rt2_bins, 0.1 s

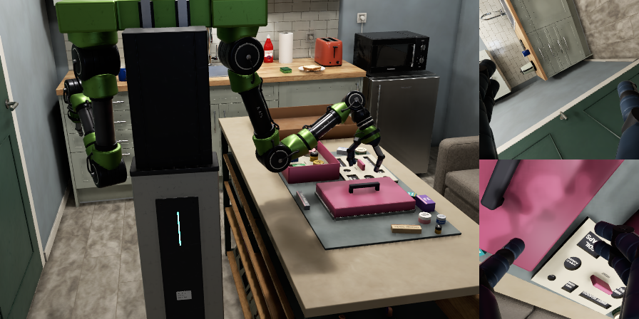R 141 -675 117, 4 3 -100, 70 71 5, 76, tips 0 -47 145, 12 46 147, -12 46 147. L 499 350 247, 89 -10 -45, -36 45 -82, 126, tips 0 75 145, 12 -74 147, -12 -74 147. Base. Camera -1467 -47 827, 92 -10 -38, -11 -99 -2

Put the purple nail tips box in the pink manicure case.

0 114 112 128 128 129 111 101 128 128 128 128 128 128 128 128 128 128 128 128 128 128 128 0 128 128 128 128 128 128 128 128 128 128 128 128
